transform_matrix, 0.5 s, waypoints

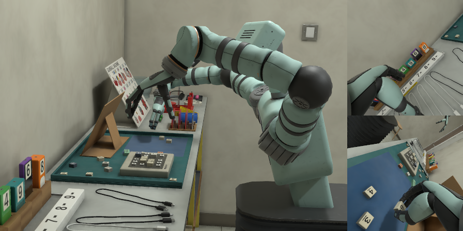R 529 -536 74, 21 -3 -98, 12 99 0, 17, tips 13 24 104, 18 53 105, 3 53 105. L 438 349 317, 0 0 -100, -100 0 0, 81, tips 13 10 103, 18 -89 104, 3 -90 105. Base. Camera 278 1694 616, 8 -97 -22, -100 -9 3
right matrix: -0.970 0.124 0.211 0.529 0.121 0.992 -0.026 -0.536 -0.212 0.000 -0.977 0.074; gripper: 0.017; thumb: 0.013 0.024 0.104; index: 0.018 0.053 0.105; middle: 0.003 0.053 0.105
left matrix: 0.001 -1.000 -0.002 0.438 -1.000 -0.001 -0.001 0.349 0.001 0.002 -1.000 0.317; gripper: 0.081; thumb: 0.013 0.010 0.103; index: 0.018 -0.089 0.104; middle: 0.003 -0.090 0.105
base: 0.000 0.000 0.000

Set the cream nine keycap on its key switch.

right matrix: -0.670 -0.729 0.142 0.485 -0.712 0.685 0.153 -0.437 -0.208 0.001 -0.978 0.075; gripper: 0.002; thumb: 0.013 0.035 0.102; index: 0.018 0.047 0.103; middle: 0.003 0.048 0.103
left matrix: 0.001 -1.000 -0.002 0.439 -1.000 -0.001 -0.003 0.348 0.003 0.002 -1.000 0.317
